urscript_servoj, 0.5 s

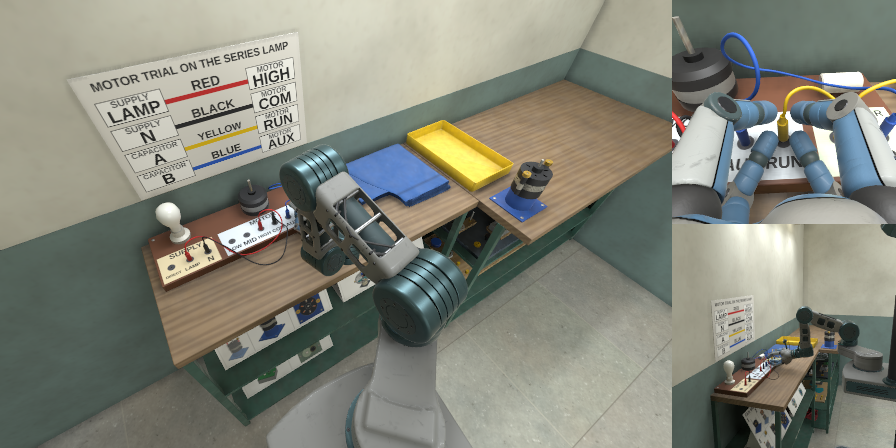R joints 40 -57 63 130 70 -77 -150, 677 -84 61, 95 8 -30, -16 -70 -70, 25, tips 0 -22 158, 22 0 157, 0 22 158, -22 0 158. Torso joints 579. Base. Camera 11 128 750, 60 -29 -74, -44 -90 0
servoj([0.6934, -1.0000, 1.0946, 2.2747, 1.2158, -1.3390, -2.6195])
rq_move(215)
set_thumb([0.000, -0.022, 0.158])
set_index([0.022, 0.000, 0.157])
set_middle([0.000, 0.022, 0.158])
set_ring([-0.022, 0.000, 0.158])
set_torso([0.579])
set_base([0.000, 0.000, 0.0000])

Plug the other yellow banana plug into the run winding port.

servoj([0.3379, -0.7952, 0.6702, 2.3460, 0.8547, -0.5192, -2.8271])
rq_move(209)
set_thumb([0.000, -0.023, 0.158])
set_index([0.024, 0.000, 0.158])
set_middle([0.000, 0.025, 0.158])
set_ring([-0.024, 0.000, 0.158])
set_base([0.000, 0.000, 0.0001])
